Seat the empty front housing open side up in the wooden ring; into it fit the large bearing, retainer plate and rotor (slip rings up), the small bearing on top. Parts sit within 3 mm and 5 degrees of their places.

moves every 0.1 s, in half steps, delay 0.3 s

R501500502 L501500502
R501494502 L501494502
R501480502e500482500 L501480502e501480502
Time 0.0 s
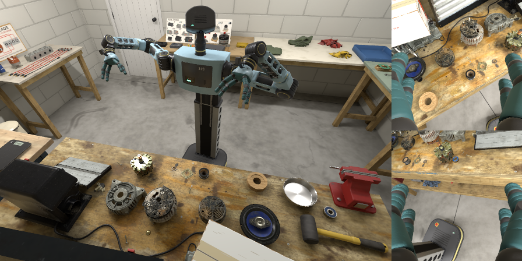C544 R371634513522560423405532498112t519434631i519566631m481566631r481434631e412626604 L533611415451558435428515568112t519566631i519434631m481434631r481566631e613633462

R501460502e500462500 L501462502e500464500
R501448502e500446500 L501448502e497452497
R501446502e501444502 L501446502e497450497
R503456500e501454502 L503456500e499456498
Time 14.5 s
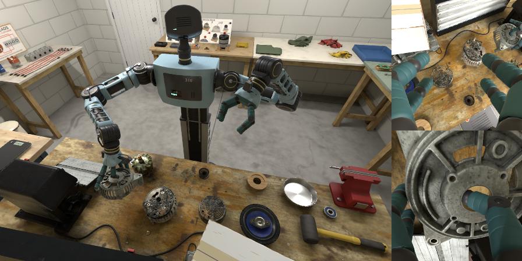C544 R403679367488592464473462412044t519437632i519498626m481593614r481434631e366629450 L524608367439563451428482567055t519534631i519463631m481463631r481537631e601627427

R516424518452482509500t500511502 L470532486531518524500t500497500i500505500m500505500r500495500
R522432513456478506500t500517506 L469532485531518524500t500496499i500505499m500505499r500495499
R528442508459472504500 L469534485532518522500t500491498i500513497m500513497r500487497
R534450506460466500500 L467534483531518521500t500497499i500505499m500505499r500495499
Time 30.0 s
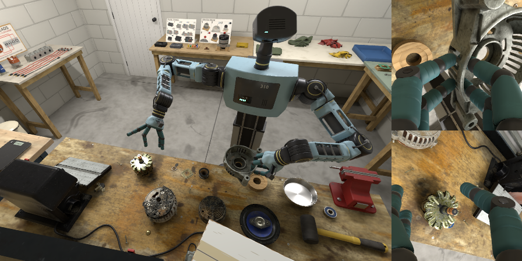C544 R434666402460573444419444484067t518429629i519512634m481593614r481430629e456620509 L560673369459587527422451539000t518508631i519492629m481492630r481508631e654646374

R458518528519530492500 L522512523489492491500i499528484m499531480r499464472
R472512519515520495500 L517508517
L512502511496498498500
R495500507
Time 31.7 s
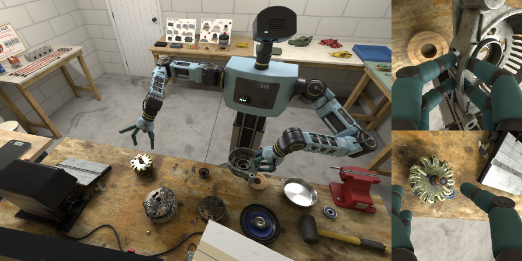C544 R423671409455584468412452497067t518431630i519515634m481589618r481432630e453619502 L566678374466593515416463539000t518508631i519492630m481492630r481508631e658645375

Rt500512500m500486501r500511500 L601554483505500509500i499527484m499530481r499463470
Rt500512500i500502500m500487500r500512500 L596562484505500509500i499526485m499530482r499463470
Rt500512500m500487500r500512500 L573568487i499526485m499530482r499463470
Rt500505500m500488500r500510500 L546572492i499526485m499530482r499463470
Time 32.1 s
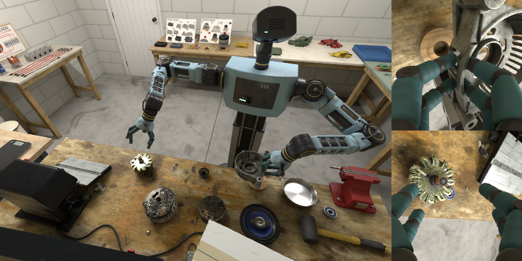C544 R423671409455584468412452497068t518451631i519535631m481553631r481450631e453619502 L578685371463591518417459538000t518508631i519492630m481492630r481508631e671640383

Rt500505500m500495500r500505500 L523568496503500503500t501478486i499526485m499530481r499463470
Rt500503500m500495500r500504500 L510558499i499526485m499530481r499463469
Rt500502500i500497500 L504536502i499526485m499530481r499463469
Rt500507499i500489499m500489499r500511499 L503516503i499526485m499530481r499463469
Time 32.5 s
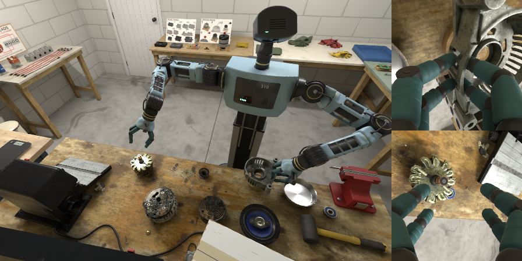C544 R423671408455584468412452497059t518461631i519536631m481540631r481462631e453619502 L587697370461590519418457537000t518508631i519492630m481492630r481508631e678637389

Rt500503500i500497500m500496500r500504500 Li499526485m499530481r499463469
Rt500500501i500502500m500499500r500499500 Li499526485m499530481r499463469
Rt500497500r500496500 Li499526485m499530482r499463469
Rt500498500i500505500 Li499526485m499530482r499463469
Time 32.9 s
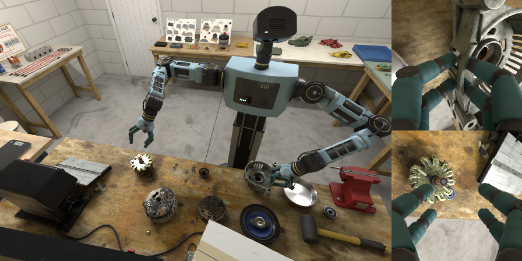C544 R423671408455584468412452497047t519467631i519530631m481534631r481468631e453619502 L587702370461590520418457537000t518508631i519492630m481492630r481508631e678638390

Li499526486m499529482r499463469
Li499526486m499529482r499463469
L503502503i499526486m499529482r499463469
L501508504498500501500t501477486i499526486m499529482r499463469
L501514504i499526486m499529482r499463469
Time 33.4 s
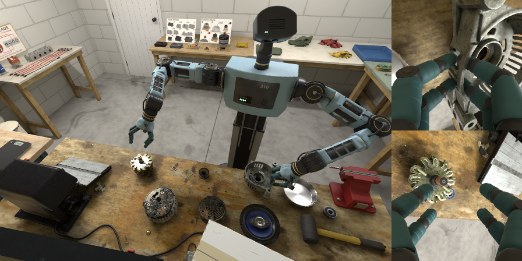C544 R423671408455584468412452497055t519464631i519536631m481536631r481464631e453619502 L587702369461590520418457537000t518508631i519492630m481492630r481508631e678638390

L500514503i499526485m499529482r499463468
Li499526485m499529482r499463468
L501502502i499526485m499529482r499463468
Li499526486m499529483r499463469
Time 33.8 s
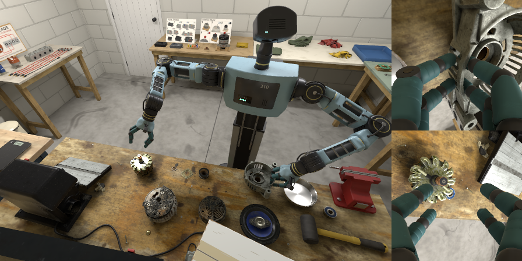C544 R423671408455584468412452497055t518464631i519536631m481536631r481464631e453619502 L587704370462590519418457537000t518508631i519492630m481492630r481508631e677639390

Li499526486m499529483r499463469
Li499526486m499529483r499463469
Li499526485m499529482r499463468
Lt501488494i499514494m499516493r499478487
Lt500501500i500501500m500501500r500501500
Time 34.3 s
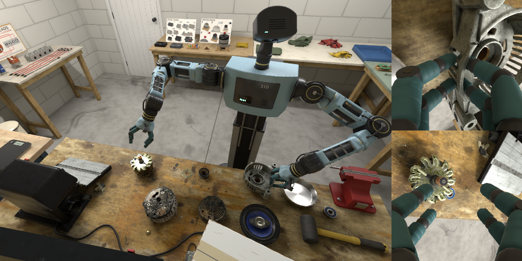C544 R423671408455584468412452497055t518464631i519536631m481536631r481464631e453619502 L587705370462590519418457537000t518508631i519492630m481492630r481508631e677639390

Lt500502500i500498500m500498500r500502500
Lt500504500i500496500m500496500r500504500
Lt500510499i500489500m500489500r500511499
Lt500520499i500478500m500478500r500521498
Lt500516500i500483500m500483500r500517499
Lt500509500i500490500m500490500r500510499
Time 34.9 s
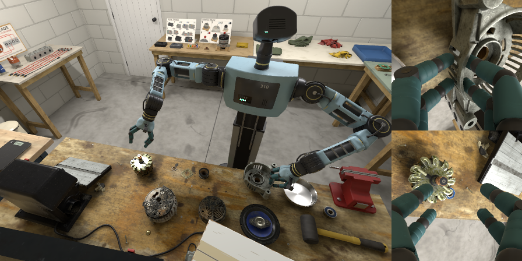C544 R423671409455584468412452497055t519464631i519536631m481536631r481464631e453619502 L587704370461590519418457537010t518513631i519487630m481487630r481513632e677639390

Lr500502500
hold
L501488502
L501466502
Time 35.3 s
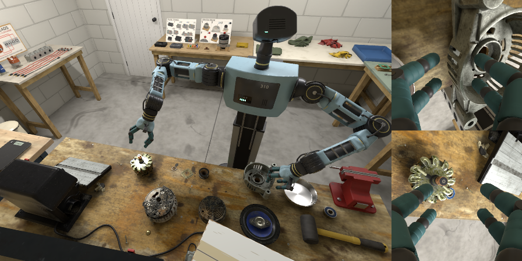C544 R423671409455584468412452497055t519464631i519536631m481536631r481464631e453619502 L587704370461590519418456537041t518528631i519472631m481472631r481528631e677639390

L501440502
L501418502
L501412502
L501420502
L501442502
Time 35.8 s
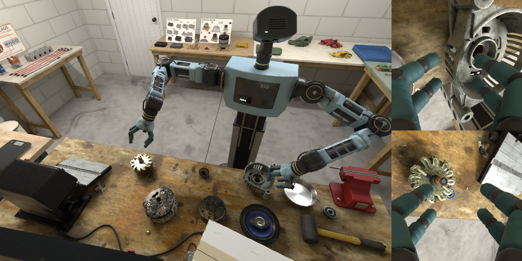C544 R423671409455584468412452497055t519464631i519536631m481536631r481464631e453619502 L587699370461590519418457537041t518528631i519472631m481472631r481528631e678636390

L501466502501500502500
hold
hold
hold
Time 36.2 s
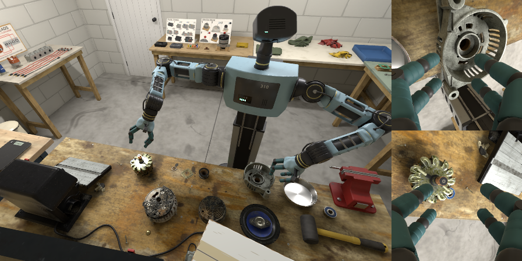C544 R423671409455584468412452497055t519464631i519536631m481536631r481464631e453619502 L587687370461590519418457537041t518528631i519472631m481472631r481528631e679633390

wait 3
L500502503
hold
L501502502
hold
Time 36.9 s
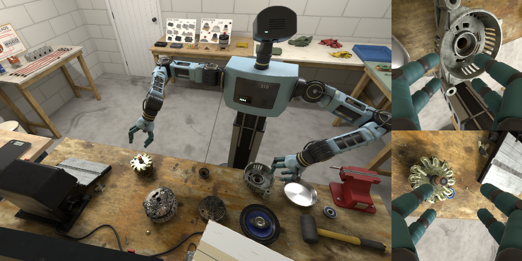C544 R423671409455584468412452497055t519464631i519536631m481536631r481464631e453619502 L587686370460590519418456537041t518528631i519472631m481472631r481528631e679632390

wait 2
L508496494495500494500t500506500i500493500m500493500r500507500
L517492483488502486500t500508500i500492500m500492500r500508500
L528492471481504477500
L536494462476504468500
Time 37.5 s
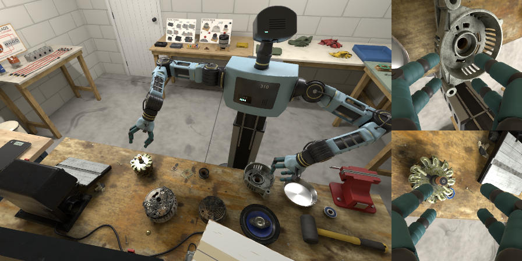C544 R423671409455584468412452497055t519464631i519536631m481536631r481464631e453619502 L587686370460590519418456537041t518528631i519472631m481472631r481528631e679633390

L542496454470504462500
L547496450468504462500
L563498444465506462500
L582502438463508466500
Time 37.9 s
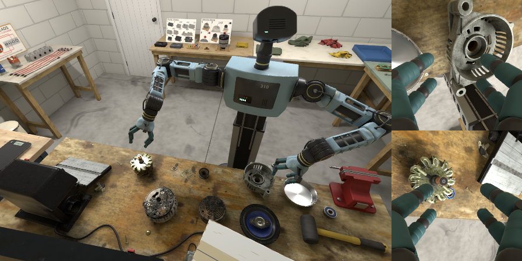C544 R423671409455584468412452497055t519464631i519536631m481536631r481464631e453619502 L592685365472596510414471542055t518536631i519465631m481465631r481535631e677633388

L605508435464512470500
L622512436465514477500
L633518440469516482500
L636522444473516486500
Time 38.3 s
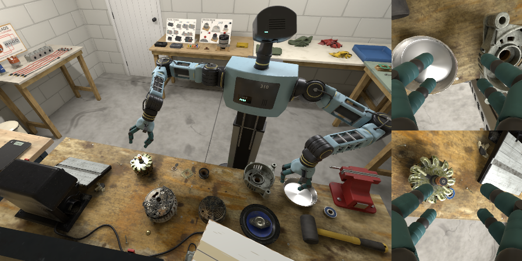C544 R423671408455584468412452497055t519464631i519536631m481536631r481464631e453619502 L602686355492599493413496548056t518536631i519464631m481464631r481536631e679631388

L633526455478516487500
L625530467484514487500
L607530480491512489500
L583526490495510491500
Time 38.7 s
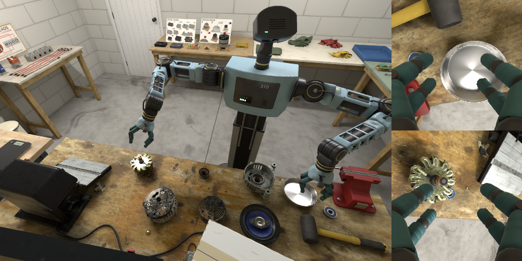C544 R423671409455583468412452497055t519464631i519536631m481536631r481464631e453619502 L623689345500597477417513555056t518536631i519464631m481464631r481536631e686617399

L553516497
L527508501499502496500
hold
hold
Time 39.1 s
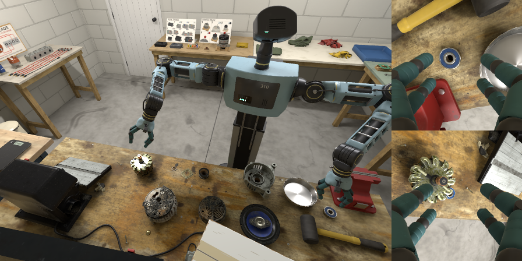C544 R423671409455584468412452497055t519464631i519536631m481536631r481464631e453619502 L639694341504596472422521559056t518536631i519464631m481464631r481536631e688608404

hold
L505514496508500501500
L509532492518500503500
L515554484531500505500
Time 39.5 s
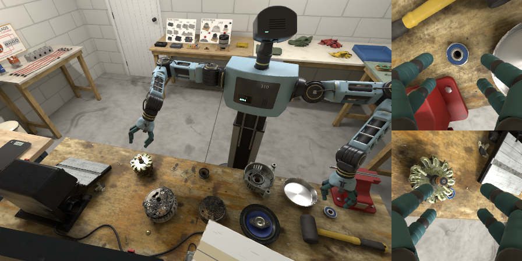C544 R423671408455584468412452497055t519464631i519536631m481536631r481464631e453619502 L641694341505596471423522559056t518536631i519464631m481464631r481536631e688608405

L519570479538500507500
L519578479538502507500
L515582484534502506500
L511576491
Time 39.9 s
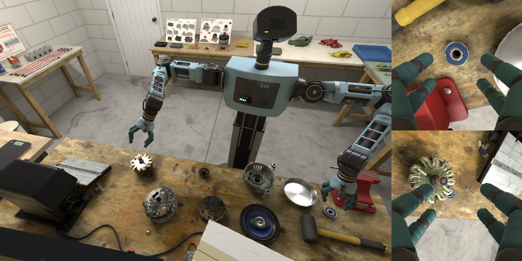C544 R423671409455584468412452497055t519464631i519536631m481536631r481464631e453619502 L643700340504598482422514561056t518536631i519464631m481464631r481536631e687615400

L506564498511500501500
L501542502
hold
hold
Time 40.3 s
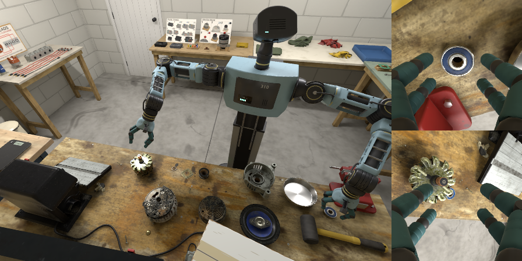C544 R423671408455584468412452497055t519464631i519536631m481536631r481464631e453619502 L645713337500600499423501563056t518536631i519464631m481464631r481536631e684626395

hold
hold
Lt500495500i500505500m500505500r500495500
hold
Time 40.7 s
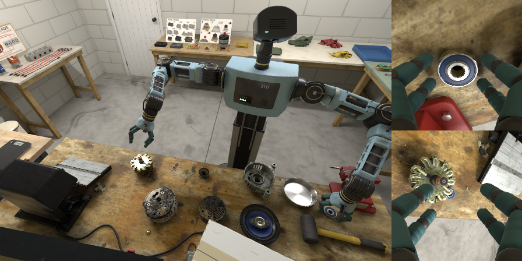C544 R423671409455584468412452497055t519464631i519536631m481536631r481464631e453619502 L645717337500600500423500563056t518536631i519464631m481464631r481536631e683628394

hold
Lt500495500i500505500m500505500r500495500
Lt500495500i500505500m500505500r500495500
L501500502r500495500
Lt500501500i500504500m500505500r500495500
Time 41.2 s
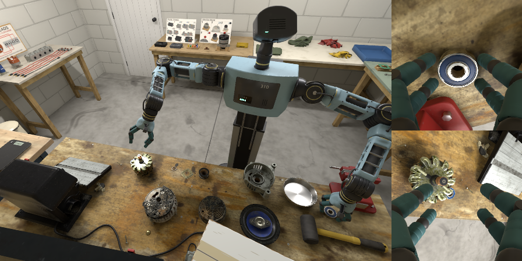C544 R423671409455584468412452497055t519464631i519536631m481536631r481464631e453619502 L645717337500600500423500563047t518532631i519468631m481468631r481531631e683628394

Li500499500m500505500r500495500
Lr500495500
Lm500501500r500501500
Lt500494499i500510499m500508498r500491498
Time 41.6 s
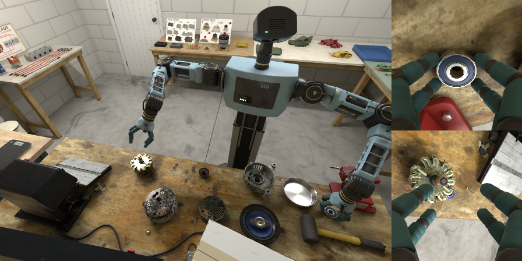C544 R423671408455584468412452497055t519464631i519536631m481536631r481464631e453619502 L645717337500600500422500563042t518530631i519472631m481474631r481526631e683628394

Lt500487497i500519495m500518494r500482494
Lt500483496i500526492m500525491r500474491
Lt500487497i500520494m500520494r500479493
L501494502t500491498i500516496m500515496r500484495
L501472502
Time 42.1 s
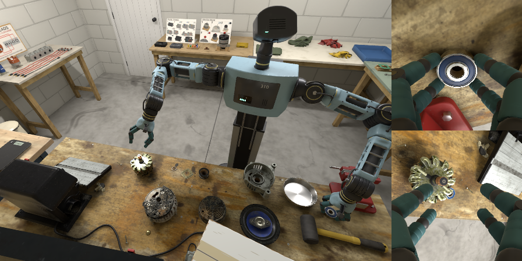C544 R423671408455584468412452497055t519464631i519536631m481536631r481464631e453619502 L645717337500600500422500563037t519527630i519474631m481477630r481523631e683628394

L497446503m500515495
L483416504492502499500i500517495
L465398509484506500500
L441398514470510499500t500489498i500519494m500518494r500481494
L419408516463514500500t500488497i500522493m500520493r500479493
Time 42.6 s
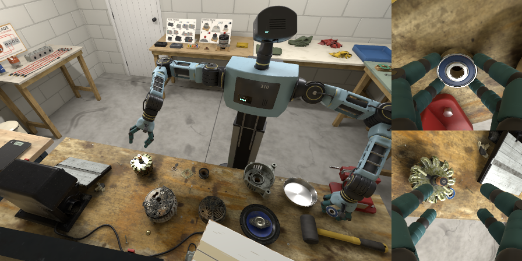C544 R423671408455584468412452497055t519464631i519536631m481536631r481464631e453619502 L645712337500600500423501563037t519527630i519474631m481477631r481523631e684624395

L399422526463518500500t500486496i500524492m500523491r500477491
L385434535469520500500
L377450547483520501500
L372466554496520501500
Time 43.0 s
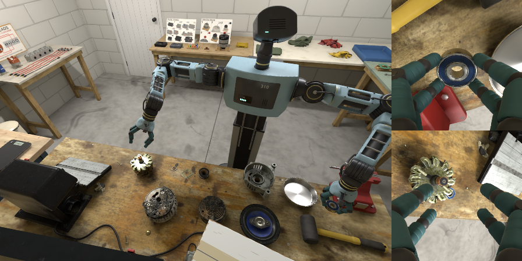C544 R423671409455583468412452497055t519464631i519536631m481536631r481464631e453619502 L635697338501599484426512566037t519526630i519474631m481477631r481523631e686617398

L372480562508520504500e454584442
L371488568515520503500e436592434
L373492574520520502500e423590431
L377492578521520500500
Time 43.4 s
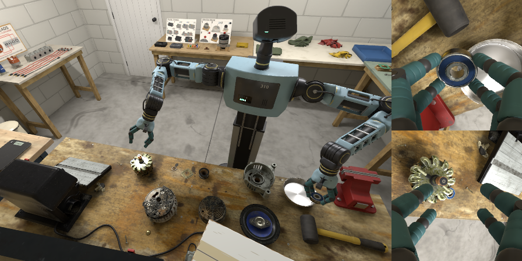C544 R423671409455584468412452497055t519464631i519536631m481536631r481464631e453619502 L616689345499597475434518573036t519526630i519474631m481477630r481523631e683626393

L385492587521520497500
L393492596521520497500
L407492603519518494500
L422490603518518493500e410532456
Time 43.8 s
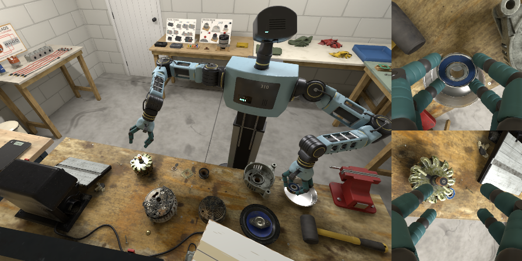C544 R423671408455584468412452497055t519464631i519536631m481536631r481464631e453619502 L595688356496599485442510581036t519526630i519474631m481477630r481523631e670640382

L440490590513514494500e424508460
L457492570510512497500e443490467
L475496545e466488479
L490498522504504499500
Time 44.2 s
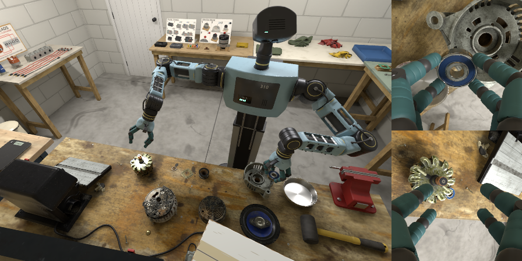C544 R423671409455584468412452497055t518464631i519536631m481536631r481464631e453619502 L580687372498600496451503587036t519526630i519474631m481477630r481523631e655647374

L499498508
hold
hold
hold
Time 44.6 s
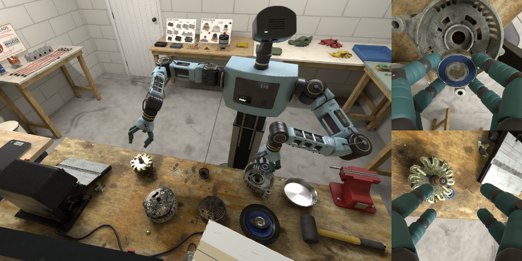C544 R423671409455584468412452497055t519464631i519536631m481536631r481464631e453619502 L576686379500600499454501589036t519526630i519474631m481477630r481523631e650646372

L493524498
L483548496
L478572493
L481580493i501524491m501522491r501477491
L488576495
